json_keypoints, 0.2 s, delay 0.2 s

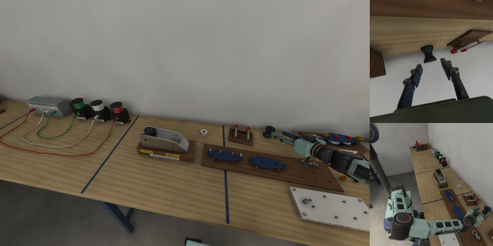R 646 -256 81, 84 37 -38, -40 91 0, 59. Base. Camera 3 152 616, 76 15 -64, 20 -98 0
{"arm": {"points": [544.6, -300.8, 126.7, 662.0, -292.5, 80.7, 629.9, -219.9, 80.4]}, "base": [0.0, 0.0, 0.000]}

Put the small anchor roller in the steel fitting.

{"arm": {"points": [571.4, -295.8, 100.8, 688.8, -287.2, 54.7, 656.7, -214.5, 55.0]}, "base": [0.1, 0.0, 0.000]}
